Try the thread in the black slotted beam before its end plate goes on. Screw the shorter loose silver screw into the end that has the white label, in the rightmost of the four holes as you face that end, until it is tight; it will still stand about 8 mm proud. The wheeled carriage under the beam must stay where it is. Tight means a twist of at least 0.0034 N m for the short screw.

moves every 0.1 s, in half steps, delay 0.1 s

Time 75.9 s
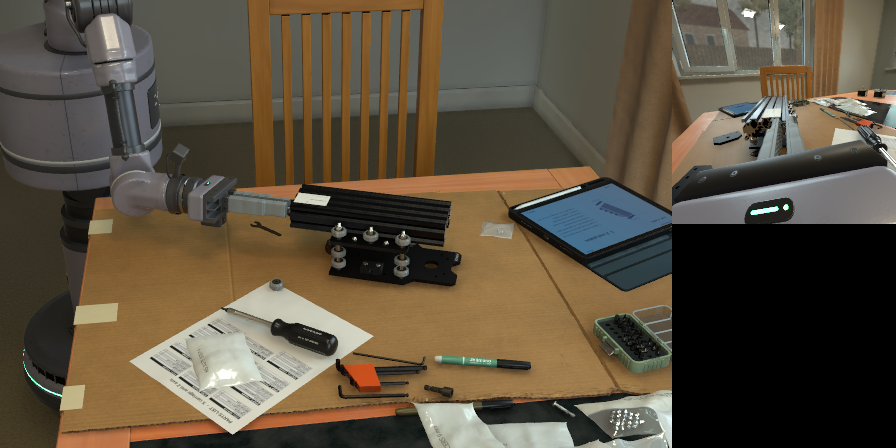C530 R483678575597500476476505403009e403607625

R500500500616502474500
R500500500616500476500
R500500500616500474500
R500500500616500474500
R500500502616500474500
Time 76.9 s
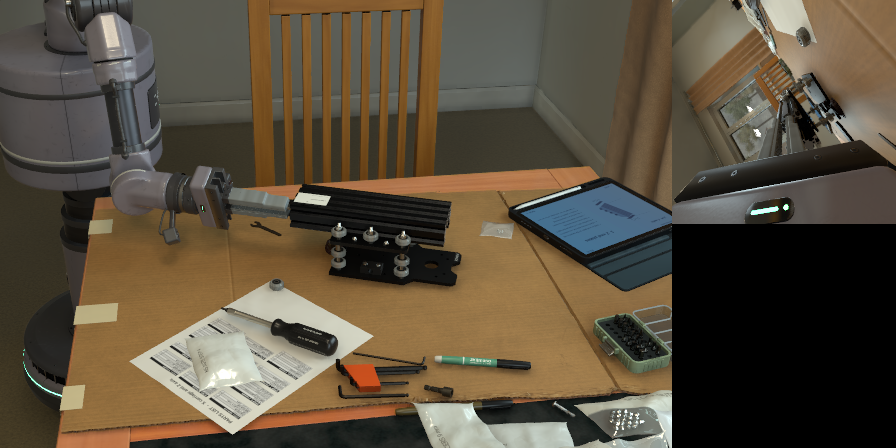C530 R483678575597500476512587548009e403606625

R500498500
hold
R500500500500500498521
hold
R500500500500500500500
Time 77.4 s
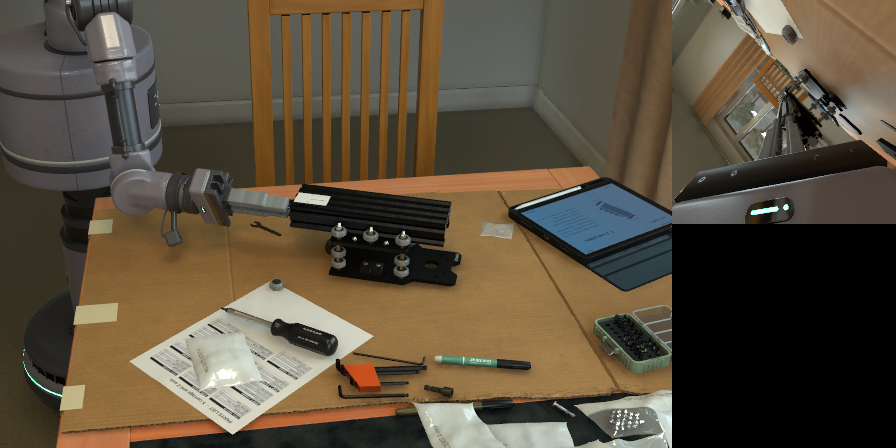C530 R483678575597500476513585551009e403606625

hold
R498498500
R490498504
R478496506
R460488509
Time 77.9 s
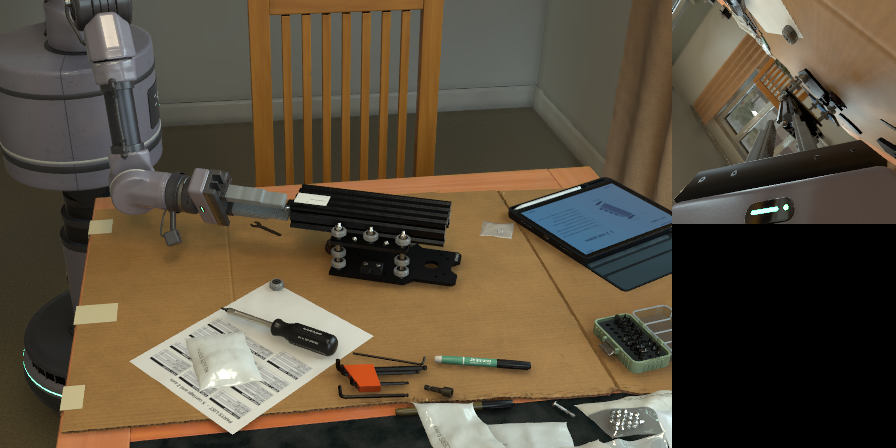C530 R482677575597500476513585552030e402605624

R446476511
R450466511
R466464507
R482472504
R492484502
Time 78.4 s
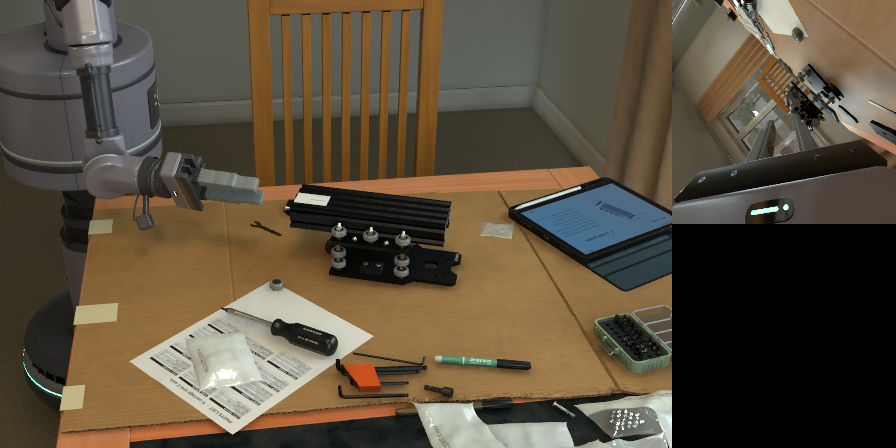C530 R471671578597501475513585551030e396597623

hold
hold
hold
hold
hold
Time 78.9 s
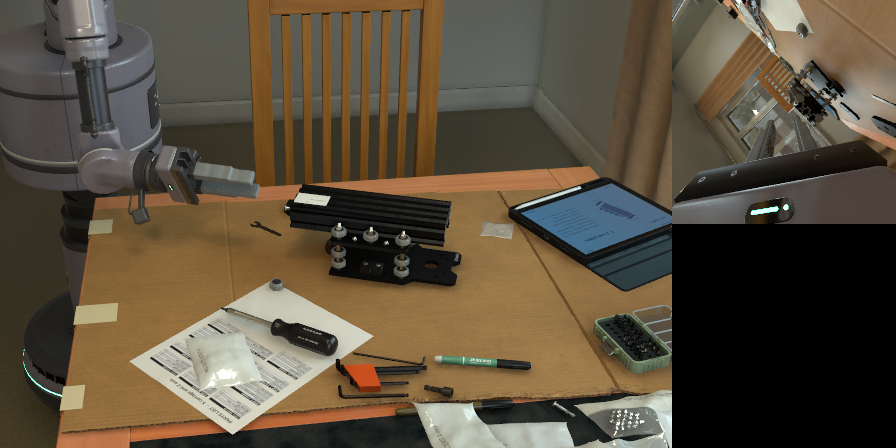C530 R470669578597500476513585551030e395595623

hold
hold
hold
hold
hold
